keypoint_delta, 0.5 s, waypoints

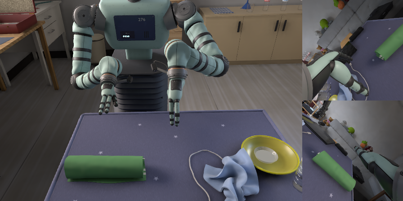R -164 495 693, -1 88 -47, -3 -47 -88, 25, tips 47 87 63, 22 120 82, 4 129 85. L 60 456 633, -1 100 -2, 3 2 100, 81, tips 13 11 103, 18 -89 104, 3 -90 105. Base. Camera 1317, -1 54 84, 100 3 0

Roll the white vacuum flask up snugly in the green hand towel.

R498590425499503505499499497t500500500i500500500m500500500 L500500500500500500500500500t500500500i500500500m500500500 B500500500
